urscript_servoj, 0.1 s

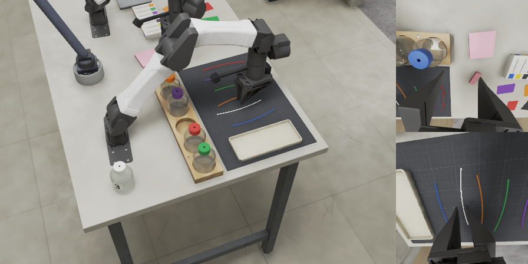R joints 5 43 63 76 92 -8, 463 -276 44, -2 -4 -100, -23 97 -3, 18. L joints 51 34 64 84 91 50, 272 -17 103, -1 3 -100, 3 100 3, 75. Camera 114 -1186 1096, 14 61 -78, 97 -23 -1
servoj([0.0917, 0.7486, 1.0942, 1.3195, 1.6086, -0.1436]) # right
rq_move(192) # right
servoj([0.8974, 0.5878, 1.1228, 1.4653, 1.5814, 0.8694]) # left
rq_move(0) # left

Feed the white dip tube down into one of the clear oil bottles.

servoj([0.0917, 0.7562, 1.0848, 1.3197, 1.6086, -0.1436]) # right
